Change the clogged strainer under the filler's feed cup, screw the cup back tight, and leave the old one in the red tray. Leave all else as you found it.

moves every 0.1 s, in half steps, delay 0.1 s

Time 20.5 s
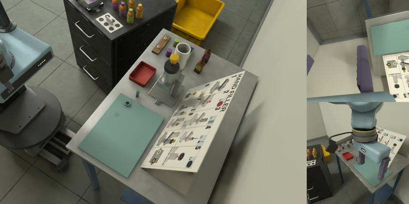C559 R425641335500600500549500587072e377579400

hold
R500502500
Re502490498
Re504478499
Re505470497
Re505470497
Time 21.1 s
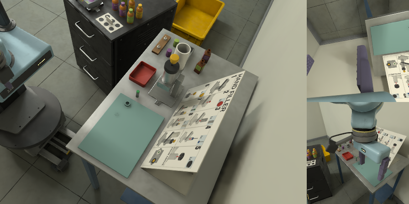C559 R425641335500600500549500587072e377577400

R500500500e505472497
Re504478499
hold
hold
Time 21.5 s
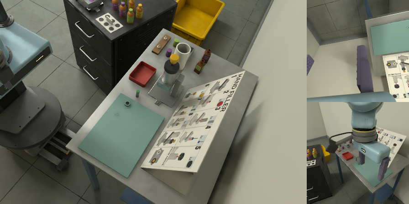C559 R425641335500600500549500587072e378571399

hold
hold
hold
B500500501
B504500508
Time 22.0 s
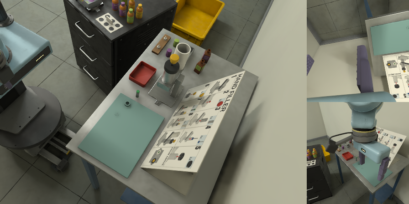C559 R425641335500600500549500587072e378571399

B510500520
B517500535
B524499548
B529498558
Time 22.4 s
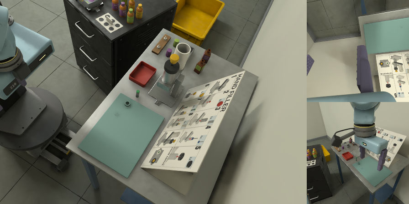C559 R436641339500600500542500591072e383571399

B533497566
B535495570
B535493573
B534491572
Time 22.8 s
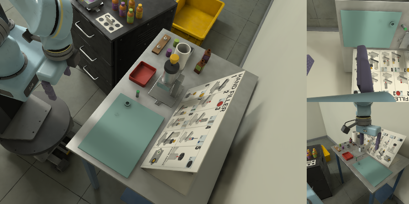C559 R463641351500600500523500597072e398571399

B532490567
B527490559
B521491550
B510495538
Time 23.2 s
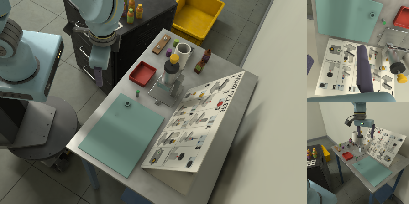C559 R485641364500600500503500600072e413571400

B502499525
hold
hold
hold
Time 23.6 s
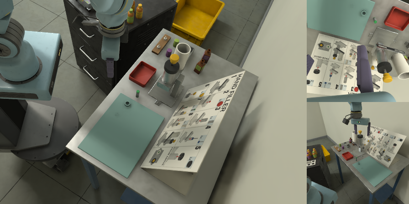C559 R488641371500600500497500600072e416571401

hold
hold
hold
R513498507500514500500
R530494514500534500500
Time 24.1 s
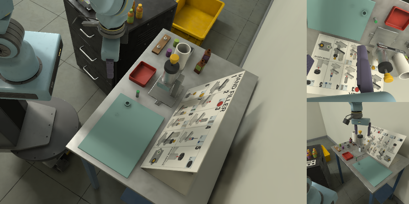C559 R488641370500600500497500600072e416571401

R551492520500556500500
R567490524500576500500
R577488524500588500500
R581488524500596500500
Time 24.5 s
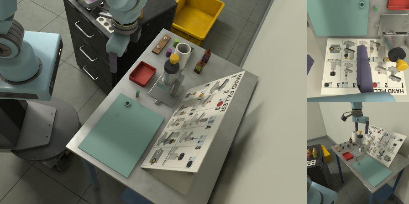C559 R498639374500600500537500593072e424573403

R580490520500600500500
R574492517500600500500
R567494513500598498500
R563494513500596498500
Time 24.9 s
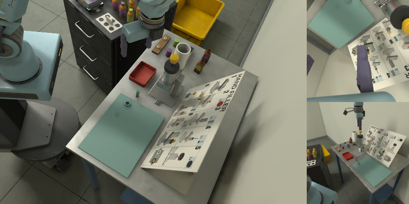C559 R515636379499600500590501544072e440580408

R557496509500598500500e564544525
R553500509500598500500
R546504513500598498500
R540508514500598498500
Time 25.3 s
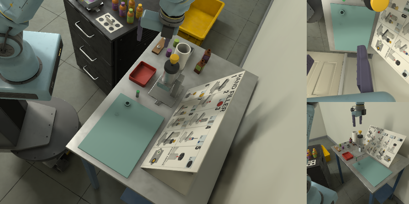C559 R528636381499600500596501472072e454589413

R537512518500600498500
R534516521500600500500
R530520524500596500500
R527526530500596498500
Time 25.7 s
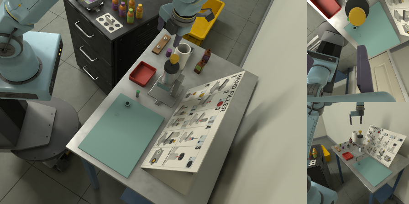C559 R536638385499600500551500414072e463598418

R525534538500598498500
R524540542500596498500
R524548542500590500500e529556551
R522556541500580500500
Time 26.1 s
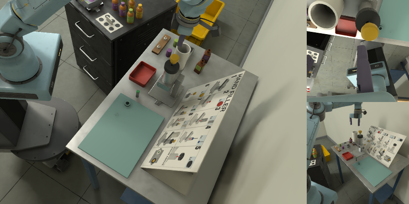C559 R542645393500600500480500402072e469607426

R516554530498552500500
R507544516500526500500
R502524502500510498500
hold
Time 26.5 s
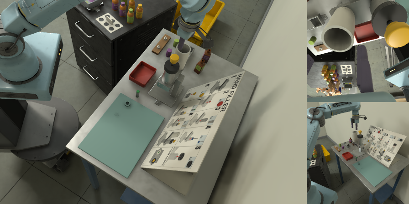C559 R545656399499600500442500419072e474617435

R500500500
R500500500
R500504500500498500495
R502516500
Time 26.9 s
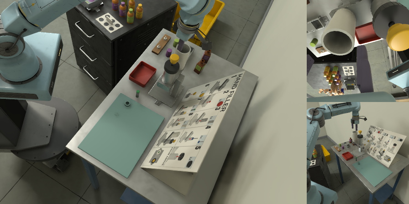C559 R546657399500600500441500419072e473618436

R504530503
R503538505
R501538504
R503532505
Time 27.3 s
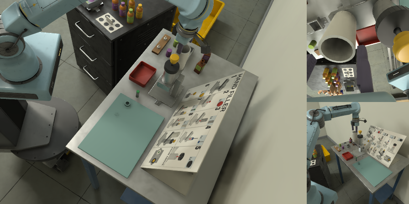C559 R546663400500600500441500419067e474620437

R504524503
R502512502
hold
R500500500
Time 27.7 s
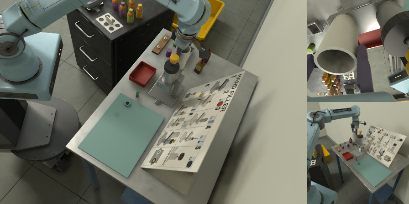C559 R547668401500600500441500419067e475623439

hold
R500500498500500500477
R502500500500494500500
R506500499502482500500
R511500496502454500500
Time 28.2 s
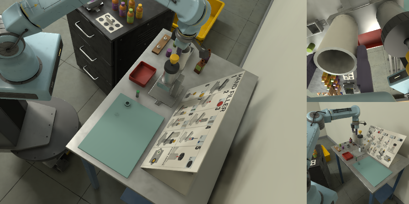C559 R547668401500600500443500418057e475623439

R518500493500422500500
R524500495500400500500
R527502499500392500500
R525502505500390500500
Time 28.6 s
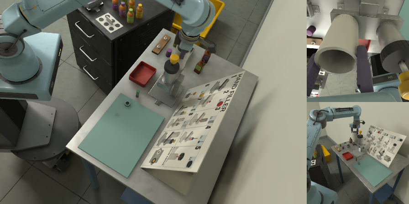C559 R550668399500600500491500400055e476620432

R525502509500390500500
R522502515502390500500
R519502518502392500500
R514502521502392500500
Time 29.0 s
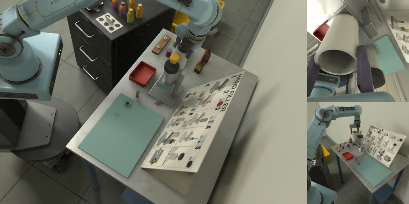C559 R555668401500600500568500427055e477618424

R509502524502388500500e500498490
R503502525502390500500e497494495
R499502526502390500500
R493502525502388500500
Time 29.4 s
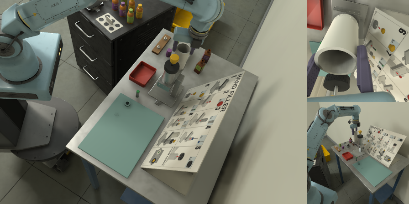C559 R558668406500600500600500501055e478617421

R487500522502390500500
R484500519502388500500
R481500514502388500500
R478500510502390500500
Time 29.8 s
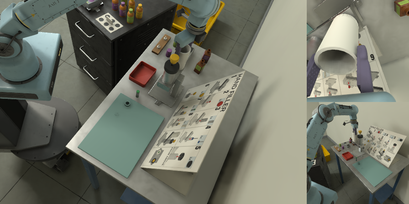C559 R555668411500600500566500575055e474612420

R474500505502388500500
R474500499502388500500
R475502495502390500500
R476502489502390500500
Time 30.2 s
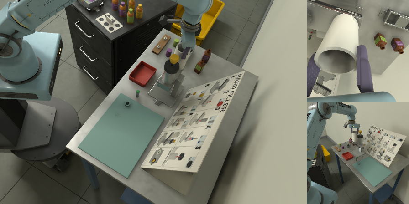C559 R550668413500600500489500599055e469605416

R479502484502390500500
R484502480502390500500e486484469
R486502477500394500500
R493502474500394500500
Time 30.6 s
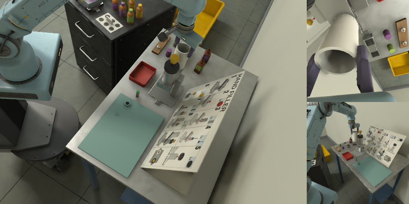C559 R545667410500600500419500559055e466600409

R497502473500394500500
R501502474500396500500
R507502475500400500500
R511502476500400500500
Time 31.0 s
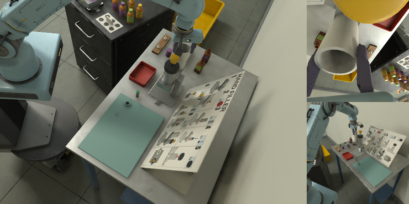C559 R544667405500600500401500483055e465599402

R515502478500402500500
R516502483500414500500
R510502490500446500500
R507502493500468500500
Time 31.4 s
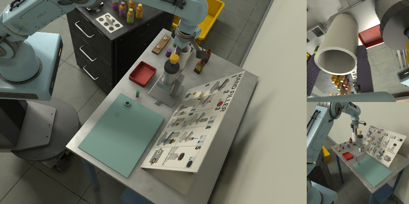C559 R546667401500600500437500423055e467601395

R505502495500476500500
R505504497500476500500e507512475
R505504497500478500500e507518455
R503504496
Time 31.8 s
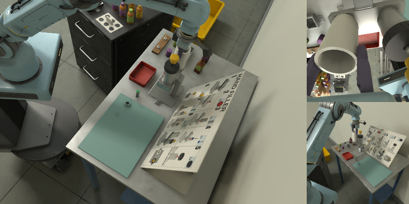C559 R548667400500600500455500410055e468603392

hold
R500502498502500500500
hold
hold
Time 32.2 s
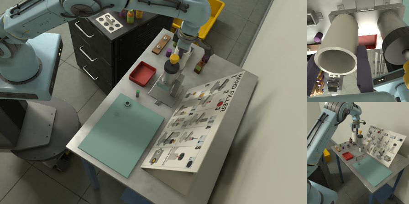C559 R548667400500600500461500408055e468605388

R496502497500514500512
R492502498500532500500
R487502505502560500500
R481500514502586500500
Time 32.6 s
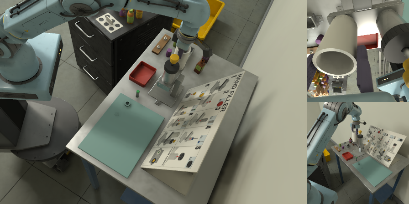C559 R547668400500600500452500413066e468604388

R482498519500596500500
R485498524500600500500
R491500527500600502500
R497500526500600502500
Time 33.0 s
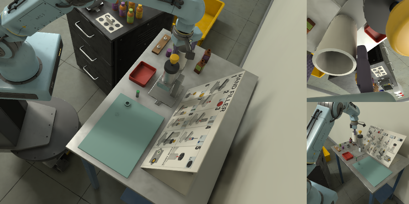C559 R544667404500600501407500463067e464599393

R500500529500604500500
R505500527500602500500
R511500525500604502500
R518500522500606502500
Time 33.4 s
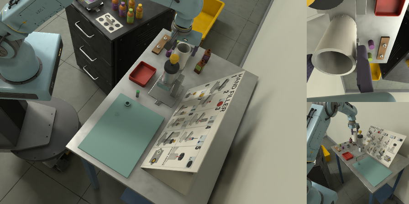C559 R543667409500600501407500538067e464599401

R522500521498608502500
R524500515498606500500
R526502511500610500500
R528500504500606500500
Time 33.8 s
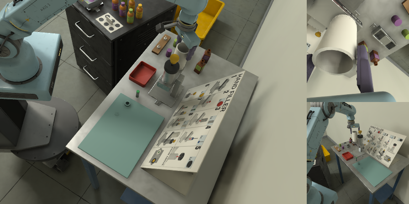C559 R548667414500600500464500593067e468602408

R529500498500608502500
R528500493500608502500
R525502487500606500500
R524502482500608500500
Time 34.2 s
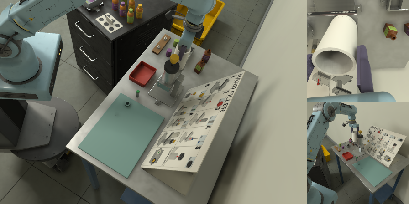C559 R553667414499600501533500594067e473609413

R519500477500606500500
R513500474500608500500
R506500473500606500500
R502500472500606500500
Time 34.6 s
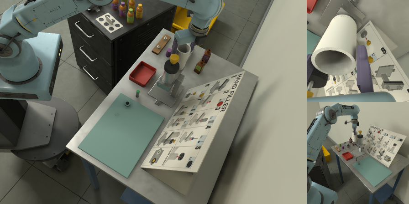C559 R558667409500600501595500531067e477615414

R498502471500610500500
R491502472500608502500
R485500474500608502500
R480500478500608500500
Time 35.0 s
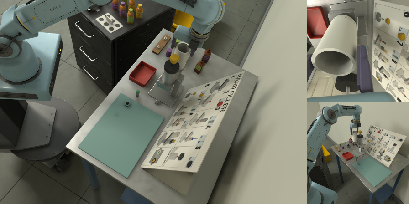C559 R558668403499600501588501452067e477616415

R477500483500608500500
R474500489500608500500
R473498494500608500500
R471498500500608500500
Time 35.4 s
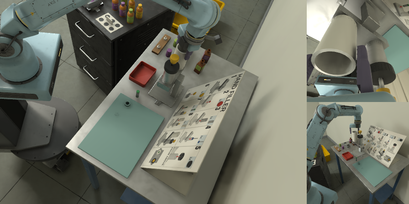C559 R553668399499600501526501403067e475613421

R474500505500602500500
R480500510498588500500
R486500509498564500500
R493500507500530500500
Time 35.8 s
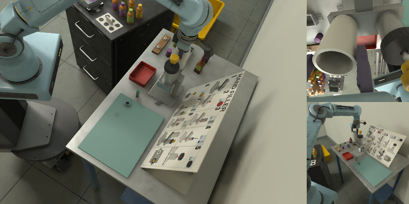C559 R547668400500600501453501412067e472612429

hold
R500500500500500502500
hold
hold
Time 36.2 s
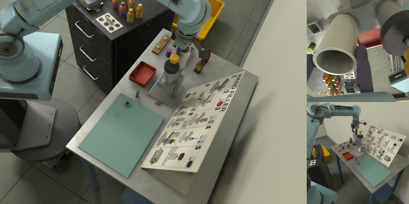C559 R546667400500600501441500419067e471613431

R504500501500492500477
R506500501500482500500
R511500496500452500500
R518500493500422498500
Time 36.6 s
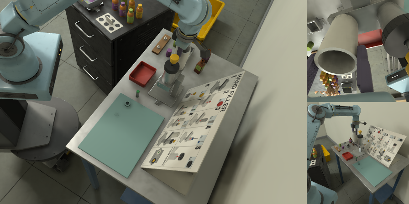C559 R547667400499600500446500416055e472613430

R524500495500400498500
R525500499502392500500
R525500505502390500500
R525500509502390498500
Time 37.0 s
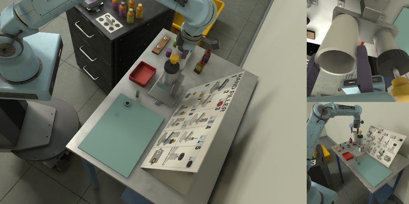C559 R552667400499600500512500401054e474612422

R522500515502388498500
R517500518502390498500
R512500521502390498500
R509500524502392500500
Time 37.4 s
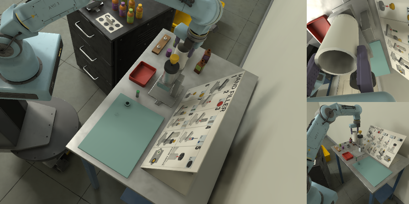C559 R556667403500600500582500443054e476614416

R503500525502388500500
R499500524502388500500
R493500525502388500500
R487500522502388500500
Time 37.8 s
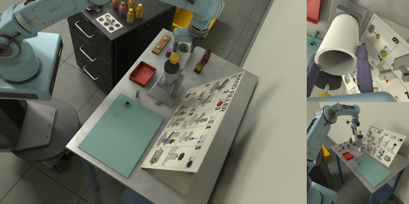C559 R557667408500600500598500522054e476614414

R484500519502390500500
R481500514502390500500
R478500510502390500500
R474500505500388500500
